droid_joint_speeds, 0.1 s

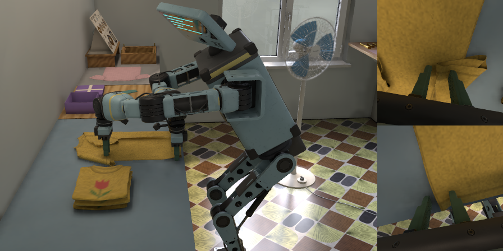R joints 108 -17 -96 90 79 -92 107, 311 159 16, 1 -7 -100, 0 -100 7, 33. L joints 119 17 -102 68 -91 83 -129, 611 126 27, 1 11 -99, 1 99 11, 31. Torso joints 361. Base. Camera 355 1761 853, -6 -92 -40, -100 6 0

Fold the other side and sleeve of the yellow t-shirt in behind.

[-0.02, 0.00, -0.03, -0.01, -0.02, 0.02, 0.00, 0.70, 0.00, 0.00, 0.00, 0.00, 0.00, 0.00, 0.00, 0.72, 0.000, 0.000, 0.000, 0.00]
